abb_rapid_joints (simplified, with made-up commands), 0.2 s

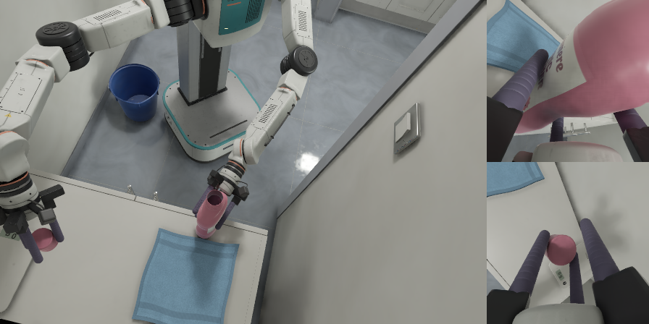R joints 127 81 73 57 65 85 -124, 609 -844 254, 59 -18 -79, 76 -23 61, 58. L joints 71 -20 96 45 42 6 84, 695 -474 96, 45 -88 -16, -38 -35 86, 85. Torso joints 623. Camera 898 -626 1046, -28 33 -90, 53 84 14
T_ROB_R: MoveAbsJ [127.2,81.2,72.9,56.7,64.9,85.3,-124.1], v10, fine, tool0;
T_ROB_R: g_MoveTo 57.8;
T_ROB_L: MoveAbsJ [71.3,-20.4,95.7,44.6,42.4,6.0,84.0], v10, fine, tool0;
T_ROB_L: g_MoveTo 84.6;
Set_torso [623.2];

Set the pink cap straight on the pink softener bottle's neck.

T_ROB_R: MoveAbsJ [132.5,76.4,71.9,49.7,68.6,92.6,-139.1], v400, fine, tool0;
T_ROB_R: g_MoveTo 36.2;
T_ROB_L: MoveAbsJ [71.4,-20.2,96.0,45.1,42.1,6.4,83.9], v10, fine, tool0;
T_ROB_L: g_MoveTo 76.0;
Set_torso [620.7];
